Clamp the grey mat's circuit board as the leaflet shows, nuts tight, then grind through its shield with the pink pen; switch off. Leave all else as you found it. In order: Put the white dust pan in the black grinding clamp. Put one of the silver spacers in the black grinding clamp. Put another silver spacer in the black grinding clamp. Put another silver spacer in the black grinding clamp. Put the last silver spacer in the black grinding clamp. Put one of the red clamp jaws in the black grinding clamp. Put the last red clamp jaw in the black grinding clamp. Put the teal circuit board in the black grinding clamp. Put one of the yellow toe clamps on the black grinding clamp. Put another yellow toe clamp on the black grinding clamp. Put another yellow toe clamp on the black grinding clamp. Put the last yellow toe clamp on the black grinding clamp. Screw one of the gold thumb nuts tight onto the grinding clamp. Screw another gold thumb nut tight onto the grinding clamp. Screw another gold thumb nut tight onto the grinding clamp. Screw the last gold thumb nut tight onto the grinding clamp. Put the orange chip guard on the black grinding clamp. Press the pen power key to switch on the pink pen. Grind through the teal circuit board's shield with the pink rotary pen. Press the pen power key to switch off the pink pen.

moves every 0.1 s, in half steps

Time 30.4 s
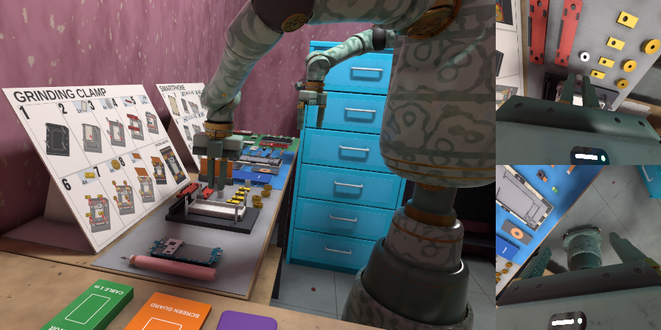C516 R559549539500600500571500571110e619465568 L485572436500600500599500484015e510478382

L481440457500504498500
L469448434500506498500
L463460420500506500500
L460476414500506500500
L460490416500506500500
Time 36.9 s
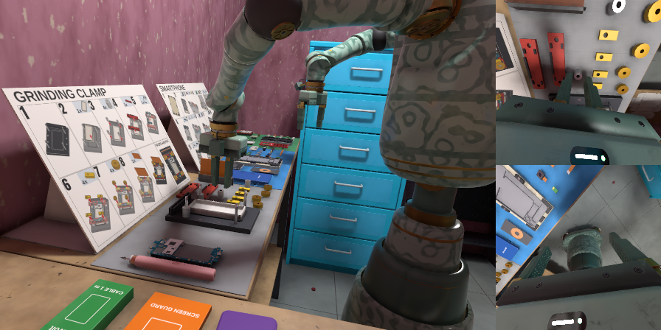C516 R559549539500600500571500571110e619465568 L487576445500600500592500460023e507480388

L500532500
L500524500
L500516500
L500510500
hold
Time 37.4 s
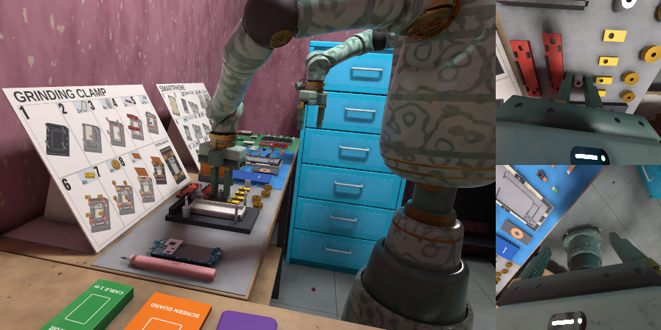C516 R559549539500600500571500571110e619465568 L487582445500600500592500460023e507483391

hold
L502498500500500500487
hold
hold
hold
L500500500500500500494
L500500500500500500504
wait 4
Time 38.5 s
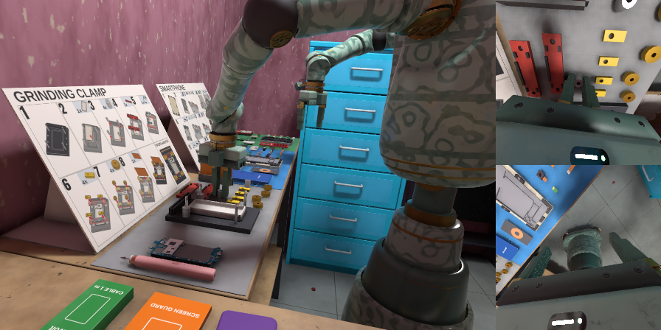C516 R559549539500600500571500571110e619465568 L487582445500600500592500460015e507483391

L500488498
L502476496
L509460489
L517446479
L529438460
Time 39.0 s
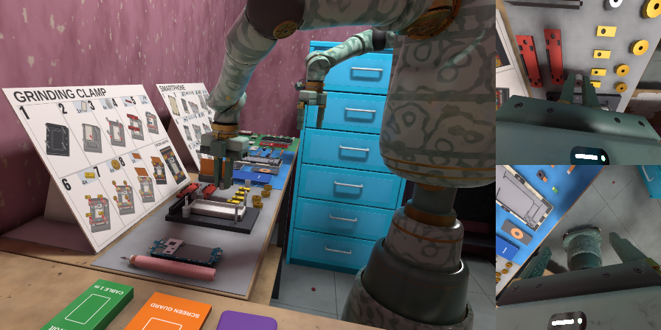C516 R559549539500600500571500571110e619465568 L489573443500600500592500460015e508479385

L542440441
L549450429
L551464426500498498500
L544486439
L531506456
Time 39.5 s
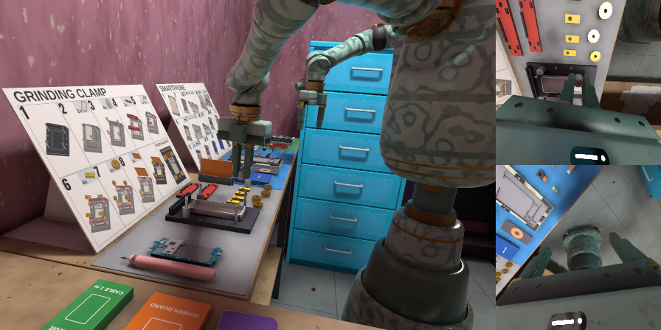C516 R559549539500600500571500571110e619465568 L500562426500600501592501460015e520469367

L516518477
L505518492
L502510500
L500502500
hold
hold
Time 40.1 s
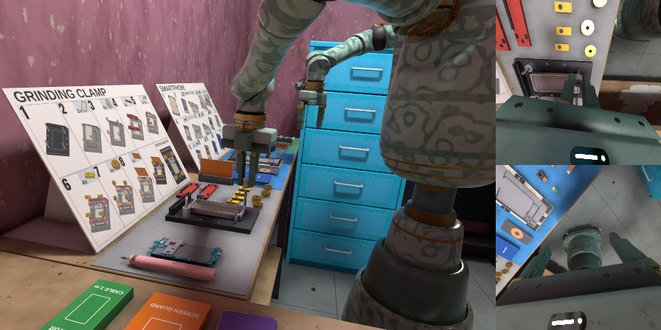C516 R559549539500600500571500571110e619465568 L502566423500600500592500460015e521469366

hold
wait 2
L502502500
L500504500
L500508500
L502510500
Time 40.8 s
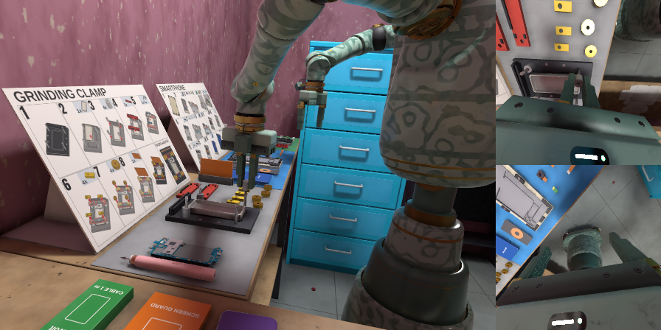C516 R559549539500600500571500571110e619465568 L502567423500600500592500461015e520470366

L502510500500500502500
L500506500
L500502500
hold
hold
L502510500
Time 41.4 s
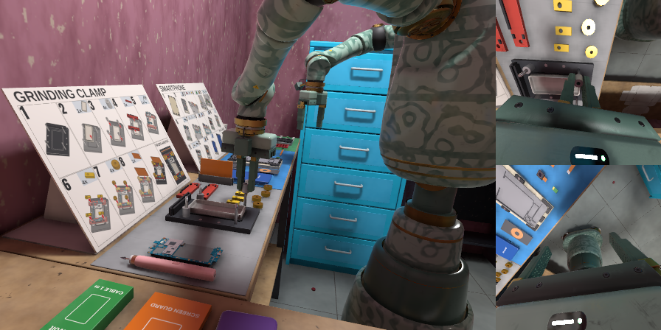C516 R559549539500600500571500571110e619465568 L502568423500600500592501461015e520470367

L502520500
L500530500
L500534498
L500532498
L500524500
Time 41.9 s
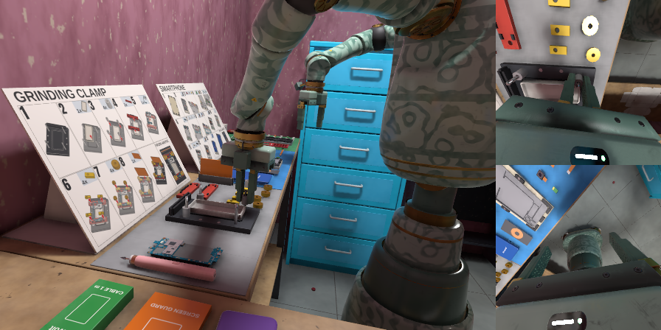C516 R559549539500600500571500571110e619465568 L502576423500600500592500461015e517473370

L502514500
L502508500
L500504500
hold
hold
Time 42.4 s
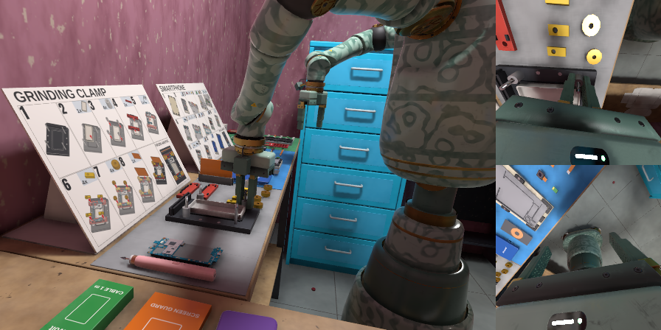C516 R559549539500600500571500571110e619465568 L502579423500600500592500461015e516474371

L500500500500500500510
L500500500500500500508
hold
hold
L500490500
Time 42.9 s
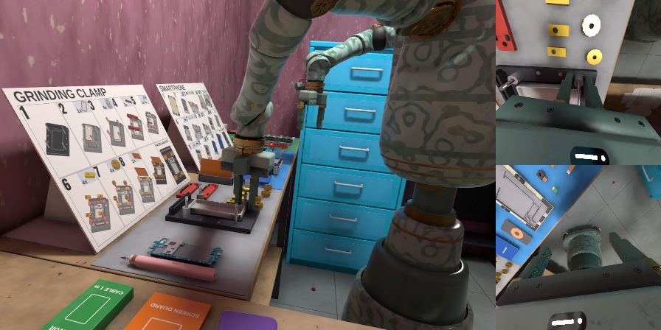C516 R559549539500600500571500571110e619465568 L502579423500600500592500461023e516474372

L500476500
L502458502
L502438504500498500500
L502434524500494500500
L504446554500490500500
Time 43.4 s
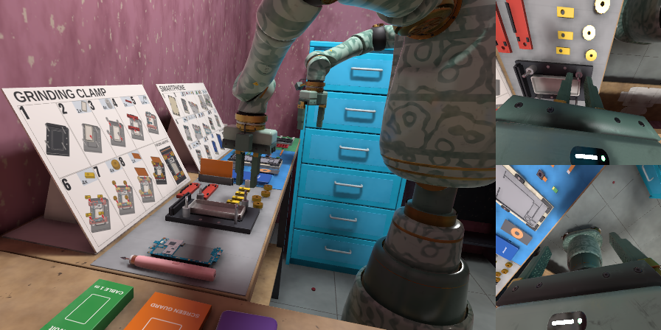C516 R559549539500600500571500571110e619465568 L503565426499600500593501463023e519470367

L506464582500488498500
L505480598500488498500
L505492606500486500506e449524578
L505502606500486500500
L505514604500486500500
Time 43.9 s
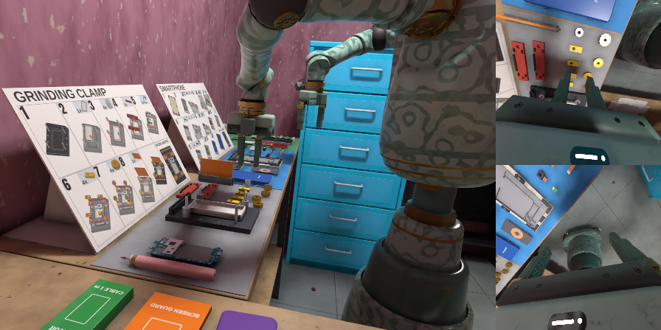C516 R559549539500600500571500571110e619465568 L504562453500600500597500475029e508476385

L507528600500486500500
L506538582500488500500
L504544552502490502500
L502540524502494502500
L502530506
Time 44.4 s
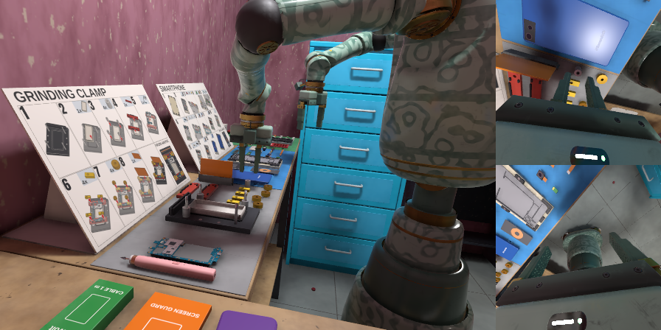C516 R559549539500600500571500571110e619465568 L505572469500600500599500484029e503485403

L502518500
hold
hold
hold
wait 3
L498516500
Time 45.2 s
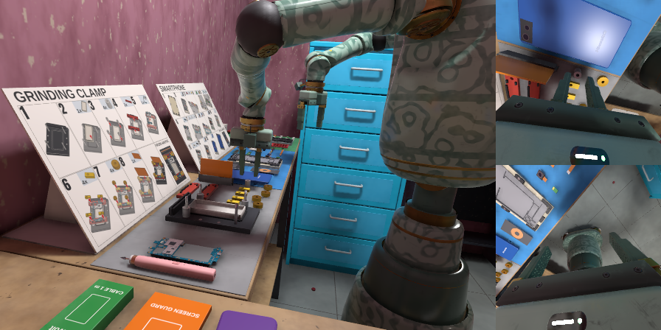C516 R559549539500600500571500571110e619465568 L505574469500600500599500484029e504486404

L498530500
L500532500
L500524498
L500516498
L500510500
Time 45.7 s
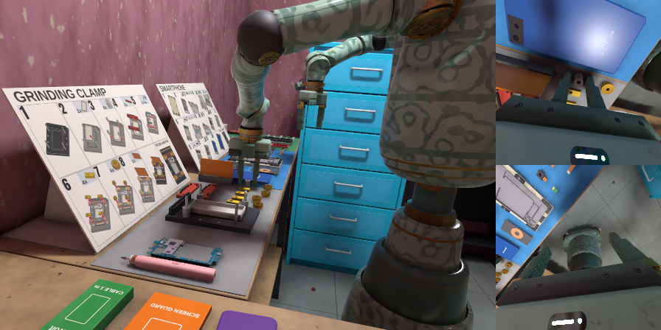C516 R559549539500600500571500571110e619465568 L505581469500600500599500484029e504489406

hold
hold
L500498500500500500482
hold
hold
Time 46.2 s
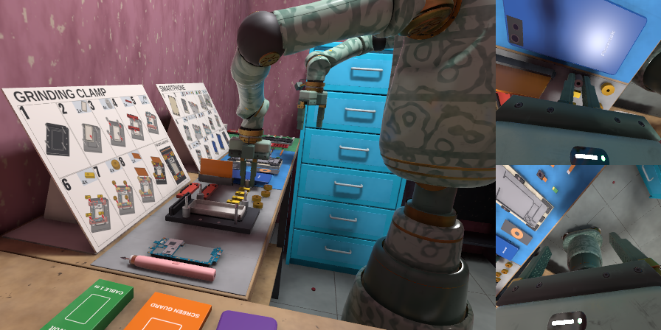C516 R559549539500600500571500571110e619465568 L505582469500600500599500484015e504490406

L502500500500500500494
hold
hold
L500498498500500500504
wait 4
L502490500
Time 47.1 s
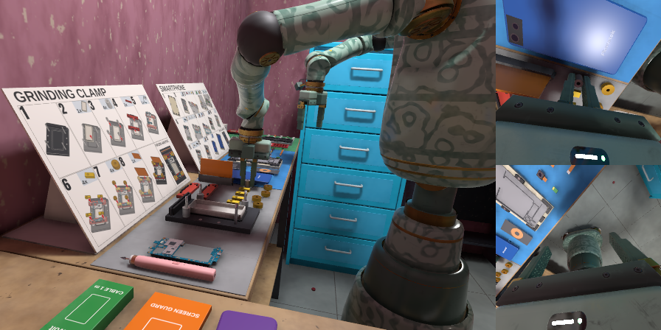C516 R559549539500600500571500571110e619465568 L505581469500600500599500484015e504490406

L502478496500498500500
L499462480
L495452458500498500500
L493450432500496500500
L492454412
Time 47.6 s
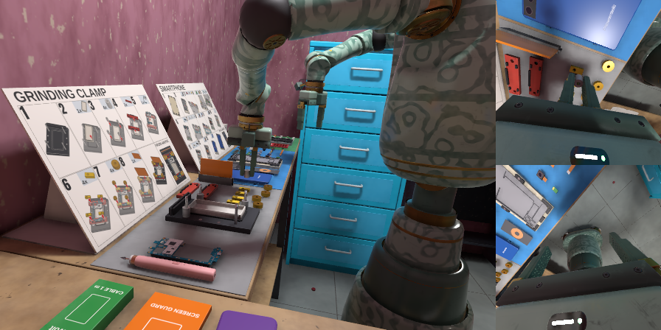C516 R559549539500600500571500571110e619465568 L503570458499600501599501486015e505483395

L491462400500496498500
L491468396500496498500
L491474396498496500500
L491478396498496500500
L491484394498496500500
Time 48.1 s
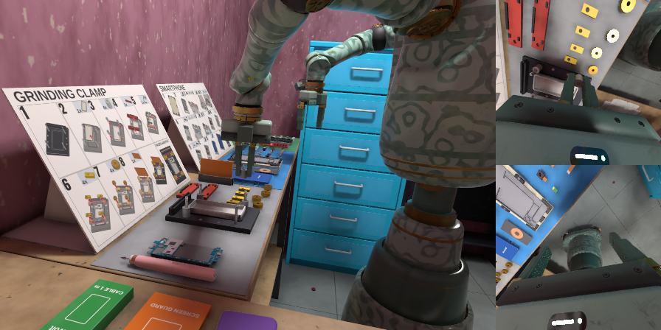C516 R559549539500600500571500571110e619465568 L500563430500600501599500490015e516472371

L491488396500496498500
L489492397500496498500
L489498399500496500500e555472450
L492508414e544486465
L496516440498496500500e523494482
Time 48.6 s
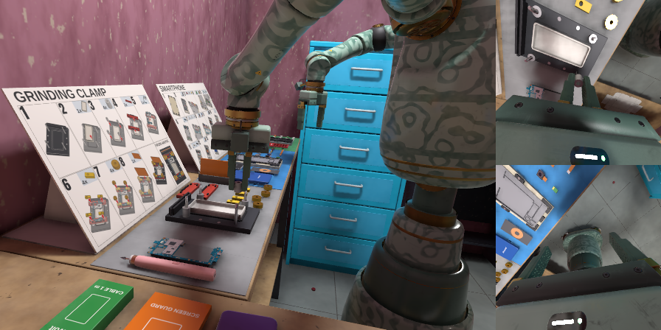C516 R559549539500600500571500571110e619465568 L498563404500600501600500493015e530464357

L498520468498498500500e504500498
L497516490
L500510500
hold
hold
hold
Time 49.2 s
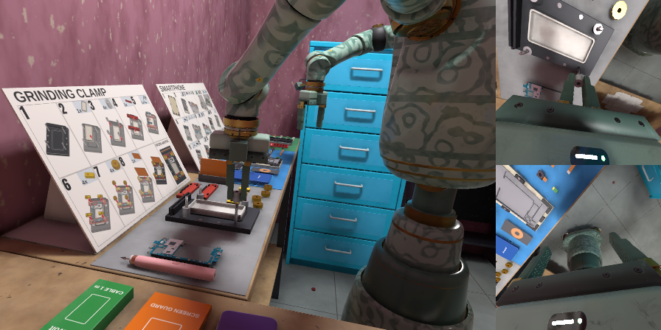C516 R559549539500600500571500571110e619465569 L497566402500600500600500494015e530464357

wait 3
L502502502
L502504504
L502508502
L502510500
L502508500
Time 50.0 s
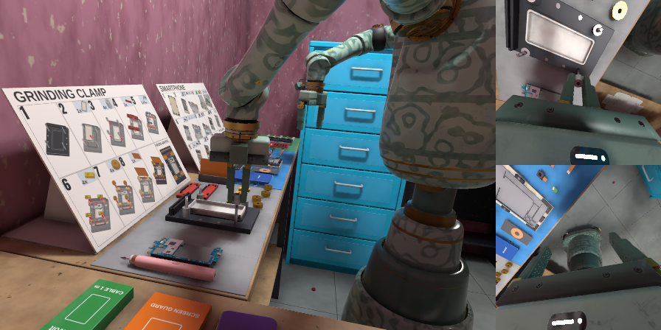C516 R559549539500600500571500571110e619465568 L498568403500600500600500493015e529465358

L500506500
hold
hold
hold
L502508500
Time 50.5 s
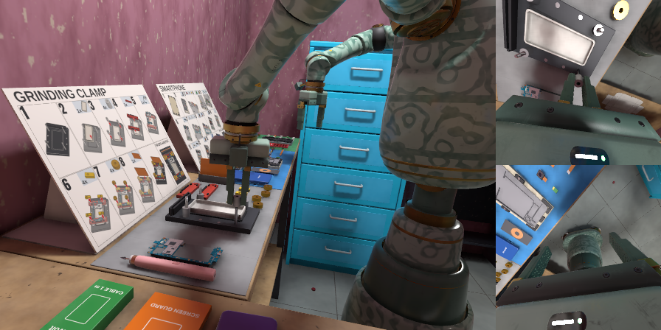C516 R559549539500600500571500571110e619465568 L497569403500600500600500494015e529465358

L502520500
L500530500
L500540498
L500538500
L500524500
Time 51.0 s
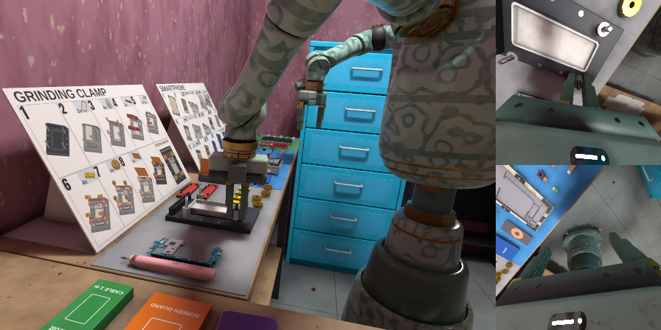C516 R559549539500600500571500571110e619465568 L498577403500600500600500494015e525468362

L500514500
L500508500
hold
hold
hold
L502498500500500500510
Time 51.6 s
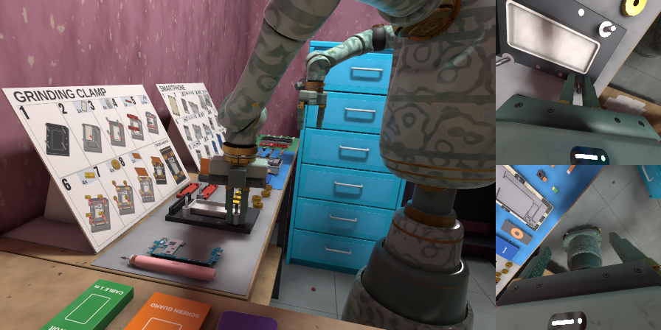C516 R559549539500600500571500571110e619465568 L498579403500600500600500494015e524469363

L500500500500500500508
L500500500
hold
L502492500
L502478500
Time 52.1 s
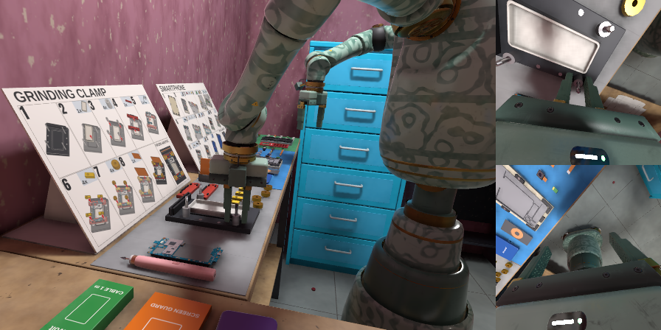C516 R559549539500600500571500571110e619465569 L498578403500600500600500494023e524469363

L500460502
L498442502
L493438518500502500500
L483450545500506500500
L473466570500508500500
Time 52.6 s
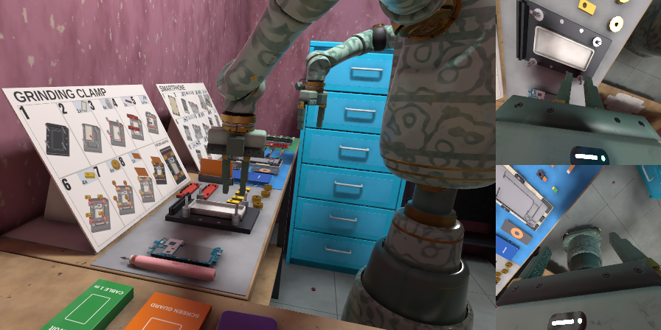C516 R559549539500600500571500571110e619465568 L495564409500600500600501491023e527465360

L466478587500506500500
L464488593500506500516
L464496595500508500500
L464504593500508500500e446526568
L466510592500508500500
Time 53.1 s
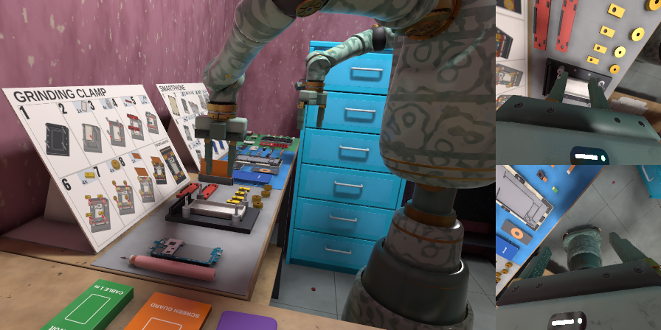C516 R559549539500600500571500571110e619465568 L485563434500600500599500484039e514473374

L464518591500508500500
L468530586500508500500
L473536570502506502500
L485540543502506502500
L493538518
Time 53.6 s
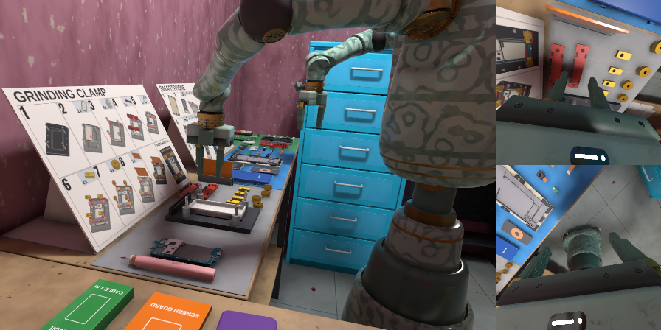C516 R559549539500600500571500571110e619465568 L479572452501600500598499478039e505480394

L498528504
L500516500
hold
hold
hold
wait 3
